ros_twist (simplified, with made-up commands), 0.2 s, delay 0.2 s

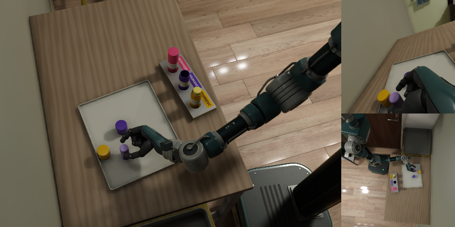R 662 -123 891, 86 7 -50, 8 -100 0, 21, tips 15 22 124, 15 72 125, 7 44 75, -10 40 66, -21 39 59. Camera 615 297 1896, -9 -45 -89, -99 16 2

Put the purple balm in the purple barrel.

twist: {linear: {x: 0.000, y: 0.000, z: 0.000}, angular: {x: 0.00, y: 0.00, z: 0.00}}
gripper: {position: 0.016}
thumb: {thumb_x: 0.001, thumb_y: 0.027, thumb_z: 0.000}
index: {index_x: 0.002, index_y: -0.021, index_z: 0.000}
middle: {middle_x: 0.000, middle_y: 0.000, middle_z: 0.000}
ring: {ring_x: 0.000, ring_y: 0.000, ring_z: 0.000}
little: {little_x: 0.000, little_y: 0.000, little_z: 0.000}
